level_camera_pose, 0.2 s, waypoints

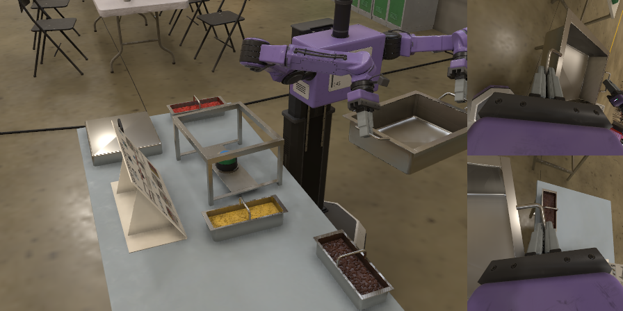R 380 723 1292, 2 73 -68, -78 -42 -47, 7. L 744 723 1517, -17 74 -65, -71 -55 -44, 7. Base. Camera 1092, -1 52 85, 100 2 0
R595681573502573432422458453007 L686681629483574435429445456007 B500500500

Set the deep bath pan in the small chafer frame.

R594680574503573432423458452000 L686681629485573434429445455000 B498500430
